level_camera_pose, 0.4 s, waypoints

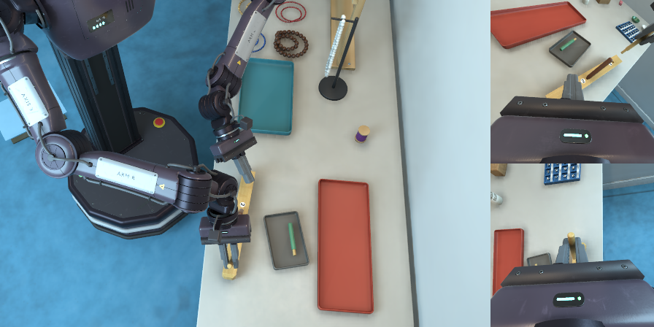R 32 1210 360, 16 83 -54, -98 18 -1, 11. L 76 1246 596, 44 57 -69, -74 -21 -64, 0. Camera 1334, 5 89 46, 100 -5 0
R508802340516583446402518499011 L519811399544557431426479436000

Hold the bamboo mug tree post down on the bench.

R508806340514580442401513495000 L518821403547551428416500445000
